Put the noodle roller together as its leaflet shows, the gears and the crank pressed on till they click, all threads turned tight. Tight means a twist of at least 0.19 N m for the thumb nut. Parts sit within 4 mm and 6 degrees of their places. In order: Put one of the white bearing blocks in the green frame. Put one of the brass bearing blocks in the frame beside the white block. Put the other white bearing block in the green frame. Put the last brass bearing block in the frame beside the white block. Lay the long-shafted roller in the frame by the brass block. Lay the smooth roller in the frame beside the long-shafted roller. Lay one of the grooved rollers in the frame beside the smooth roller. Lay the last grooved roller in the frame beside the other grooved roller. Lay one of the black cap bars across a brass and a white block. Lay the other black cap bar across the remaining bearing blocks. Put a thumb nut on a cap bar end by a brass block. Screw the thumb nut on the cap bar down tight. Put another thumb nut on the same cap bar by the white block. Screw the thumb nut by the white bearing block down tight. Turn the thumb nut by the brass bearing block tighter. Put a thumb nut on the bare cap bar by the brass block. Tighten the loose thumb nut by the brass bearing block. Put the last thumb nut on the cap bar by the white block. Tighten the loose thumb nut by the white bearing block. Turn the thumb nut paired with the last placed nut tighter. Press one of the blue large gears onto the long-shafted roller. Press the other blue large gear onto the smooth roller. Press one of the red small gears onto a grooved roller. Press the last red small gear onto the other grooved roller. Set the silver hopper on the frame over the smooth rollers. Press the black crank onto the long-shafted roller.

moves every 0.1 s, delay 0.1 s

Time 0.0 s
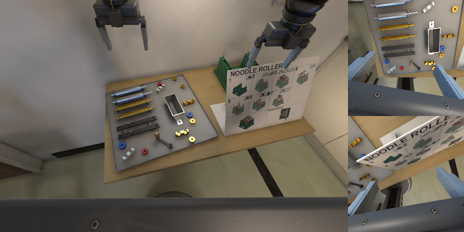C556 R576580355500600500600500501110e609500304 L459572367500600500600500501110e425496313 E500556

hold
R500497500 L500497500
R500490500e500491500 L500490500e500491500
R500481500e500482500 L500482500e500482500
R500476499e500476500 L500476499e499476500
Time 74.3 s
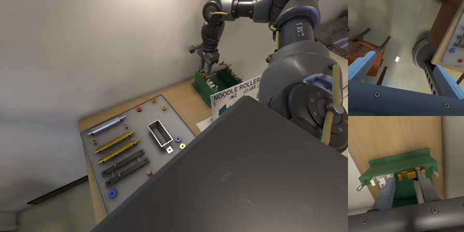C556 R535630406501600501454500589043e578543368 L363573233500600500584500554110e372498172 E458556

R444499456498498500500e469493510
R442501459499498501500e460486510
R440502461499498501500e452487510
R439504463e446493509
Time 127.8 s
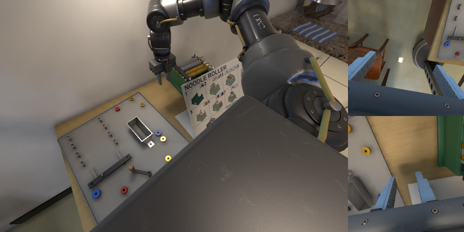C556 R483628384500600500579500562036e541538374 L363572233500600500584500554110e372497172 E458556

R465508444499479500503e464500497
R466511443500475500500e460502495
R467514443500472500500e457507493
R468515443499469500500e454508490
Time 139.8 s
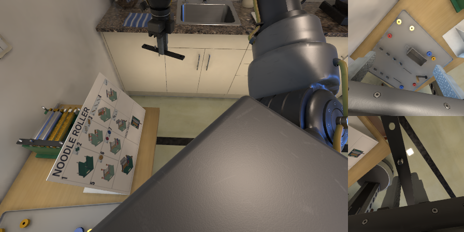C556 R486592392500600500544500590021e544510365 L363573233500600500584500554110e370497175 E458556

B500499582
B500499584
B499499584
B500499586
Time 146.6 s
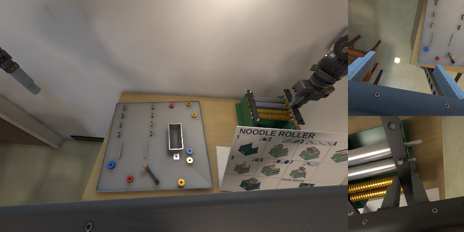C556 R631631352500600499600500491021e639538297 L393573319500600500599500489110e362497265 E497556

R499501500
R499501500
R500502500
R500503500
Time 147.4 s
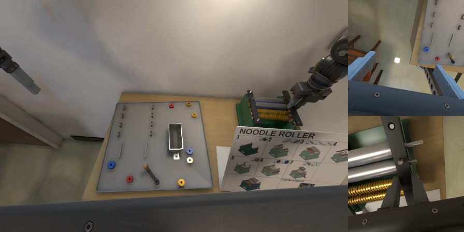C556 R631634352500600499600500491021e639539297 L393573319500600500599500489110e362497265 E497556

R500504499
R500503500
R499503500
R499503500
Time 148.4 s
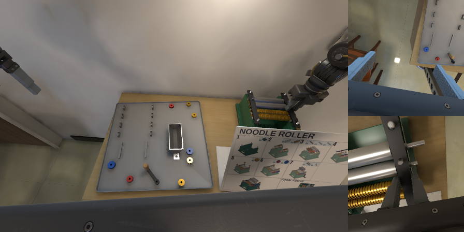C556 R631637352500600499600500491021e640543297 L393573319500600500599500489110e362498265 E497556

hold
hold
hold
hold
R499492500
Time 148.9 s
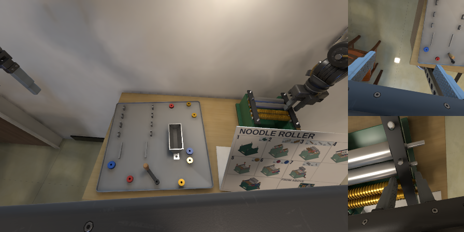C556 R631637352500600499600500491033e640543297 L393573319500600500599500489110e362498265 E497556

R495484500500499500500
R484483501500495500500
R470487503500490500504
R454490505500485500500
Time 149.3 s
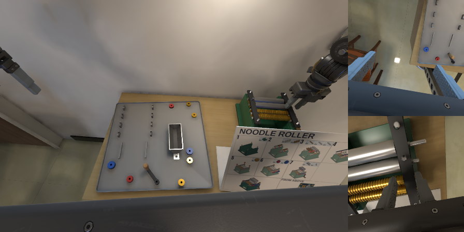C556 R628633352500600500600500493033e640541297 L393573319500600500599500489110e362497266 E497556

R442490506500482500506e482488520
R434491507500479500500
R433493507500479500500
R432495507499479501500
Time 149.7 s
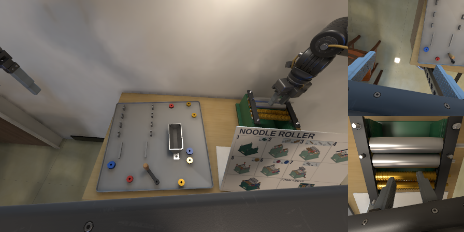C556 R607629354501600500598499517039e633537304 L393573319500600500599500489110e362497265 E497556

R432497507499478501504e463493532
R432499507500478501500e458493532
R433503507500479500500
R432509506500479500500
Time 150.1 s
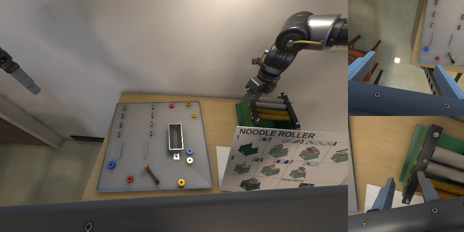C556 R580627357500600500589500546043e618534317 L393573319500600500599500489110e362497265 E497556

R435516506500479501500
R438524506500480501500
R440531507500481501503e446518524
R443536506501482500500e446520520
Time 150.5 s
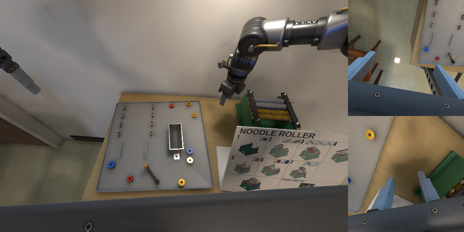C556 R553633359500600499572500570043e599538329 L393573319500600500599500489110e362497266 E497556

R445538506501482500500
R452538504501485500500
R462535504500488501500
R478531502500493501500
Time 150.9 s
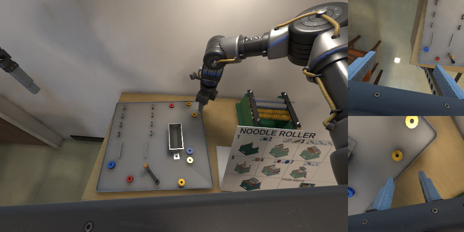C556 R531647361501600500553500585046e577547335 L393572319500600500599500489110e363497265 E497556

R492524501
R500513500501499500500
R501505501
hold
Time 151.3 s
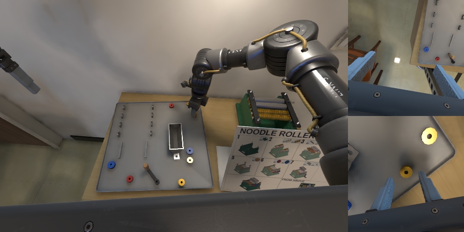C556 R525657362500600499547500588046e570554336 L393572319500600500599500489110e362497265 E497556

hold
hold
R500504500
R500509500
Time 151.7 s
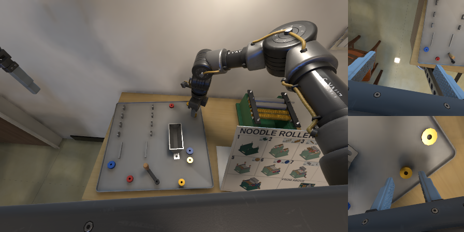C556 R525658362500600500547500588046e570555336 L393573319500600500599500489110e362497265 E497556

R500515500
R499517500
R499515500
R500511500e495505500
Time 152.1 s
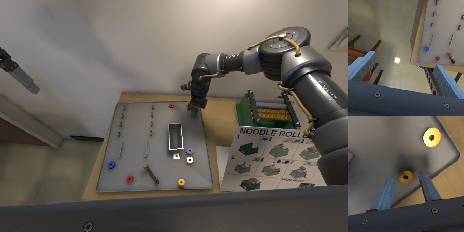C556 R525663362500600500547500588046e568559336 L393572319500600500599500489110e362497265 E497556

R500506500
hold
hold
R500499500500500500460
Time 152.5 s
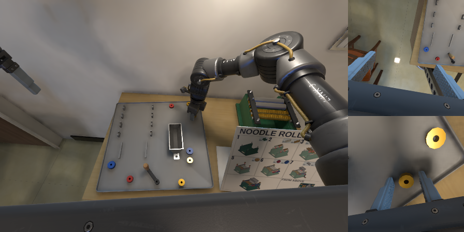C556 R525666362500600500547500588046e567560336 L393573319500600500599500489110e362497265 E497556

R501499500500500500460
R500500500500500500460
R500500500500500500460
R500500500500500500470
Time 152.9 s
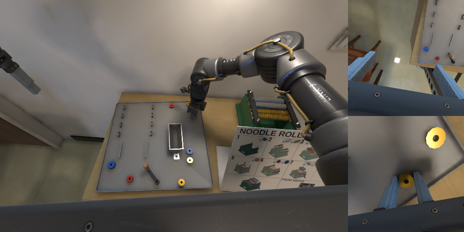C556 R525666362500600500547500588026e567560336 L393573319500600500599500489110e362497265 E497556

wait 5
R500491500
R502481500
R509468501500499500500
R519459502500497500500
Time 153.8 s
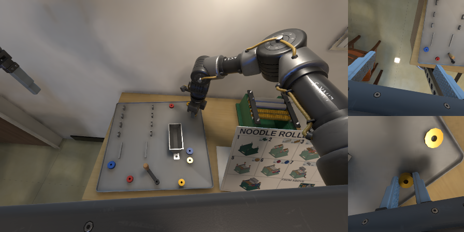C556 R525663362500600500547500588026e568558336 L393573319500600500599500489110e362497265 E497556

R531454503500495500500
R541452504500494500500e539459492
R546453504499493500500
R547452504499493500500
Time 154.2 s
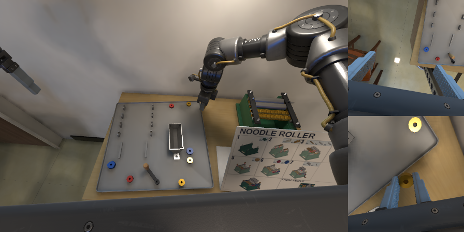C556 R536645363500600501542499591026e581544335 L393573319500600500599500489110e362497265 E497556

R548455504499493500500
R552459505500492500500
R556469505500491500500e536475480
R560478506500491499500e535483480
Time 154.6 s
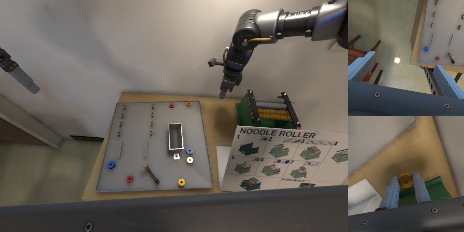C556 R556627366499600500532500595026e597530328 L393572319500600500599500489110e362497265 E497556

R564487506500490499500e536497481
R566494506499490500500
R566498506500490500500
R566499507500490499500e526507484
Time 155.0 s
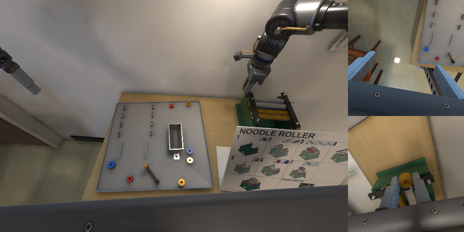C556 R581621368500600500518500598026e612528320 L393573319500600500599500489110e362498266 E497556

R565500506500490499500
R565500506500490499500
R565500506501490499500
R562500506501490500500e509510496
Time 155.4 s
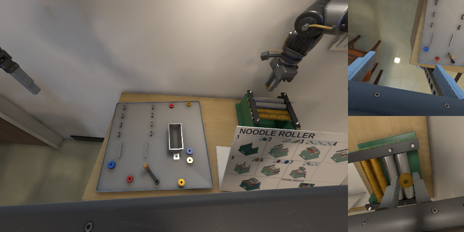C556 R607621371500600500505500600026e621530315 L393573319500600500599500489110e362497265 E497556

R550504505500492500500
R536509503500494499500
R521514502
R509517501e501518503
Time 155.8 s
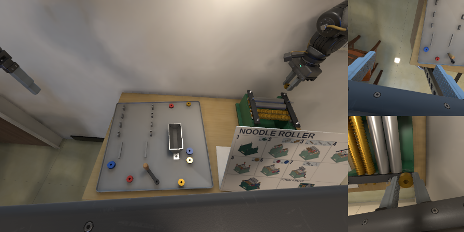C556 R628623373499600500493500600026e622534314 L393573319500600500599500489110e362497265 E497556

R502511501
R500505500500500500500
hold
hold
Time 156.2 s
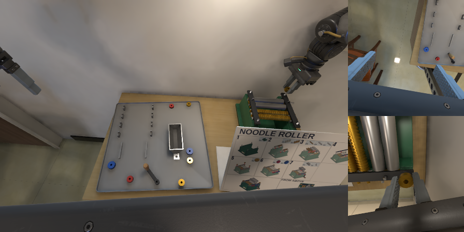C556 R631628373500600500492500600026e623539315 L393573319500600500599500489110e362498265 E497556

hold
R501500500
R503502500
R504503500
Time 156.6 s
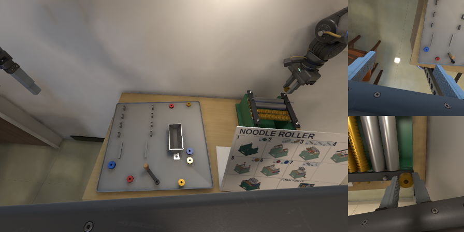C556 R631628373500600500492500600026e623540315 L393573319500600500599500489110e362498266 E497556

R504504500
R505504500
R505504500
R504504500
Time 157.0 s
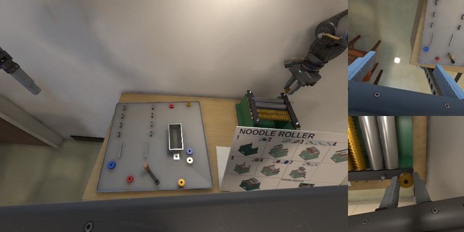C556 R632629373500600500492500600026e623541315 L393573319500600500599500489110e362498266 E497556

R501504500
R500503500
R500502500
R500502500
